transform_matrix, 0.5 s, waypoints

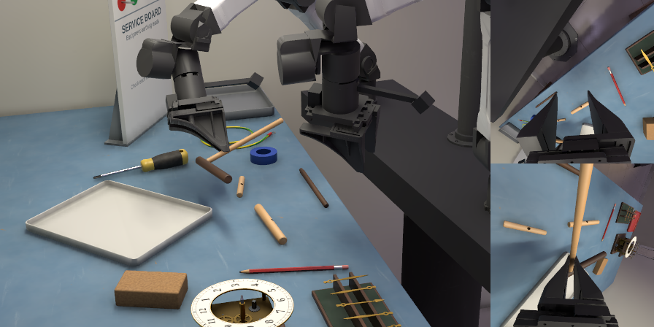R 457 -16 110, 1 63 -78, 3 78 63, 9. L 287 243 165, -8 -23 -97, 64 74 -23, 55. Camera 780 1366 672, -23 -89 -39, -96 27 -4
right matrix: -0.999 0.032 0.007 0.457 0.029 0.777 0.628 -0.016 0.015 0.628 -0.778 0.110; gripper: 0.009
left matrix: -0.767 0.636 -0.084 0.287 0.636 0.736 -0.231 0.243 -0.085 -0.230 -0.969 0.165; gripper: 0.055

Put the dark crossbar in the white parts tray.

right matrix: -0.843 0.350 0.409 0.572 0.518 0.734 0.438 -0.037 -0.147 0.582 -0.800 0.090; gripper: 0.004
left matrix: -0.767 0.636 -0.084 0.287 0.636 0.736 -0.232 0.243 -0.085 -0.231 -0.969 0.165
